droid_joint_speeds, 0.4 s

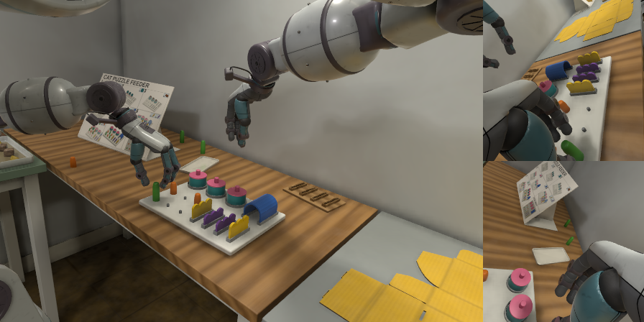R joints 95 59 -108 121 62 -38 24, 562 -141 207, 1 0 -100, 66 75 1, 30, tips 21 33 154, 33 83 155, 9 83 155. L joints 21 41 -44 127 43 -61 -6, 412 30 79, 2 -6 -100, -47 88 -6, 31, tips 21 -33 153, 34 -84 155, 9 -85 154. Torso joints 561. Base. Camera -222 -571 473, 83 44 -35, 49 -87 8

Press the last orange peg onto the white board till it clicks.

[0.01, 0.00, 0.01, 0.01, -0.01, -0.01, 0.01, 0.75, 0.000, 0.000, 0.000, 0.000, 0.000, 0.000, 0.000, 0.000, 0.000, -0.19, 0.20, 0.37, 0.33, -0.18, -0.15, 0.54, 0.74, 0.000, 0.000, 0.000, 0.000, 0.000, 0.000, 0.001, 0.002, 0.001, -0.002, 0.000, 0.000, 0.000]
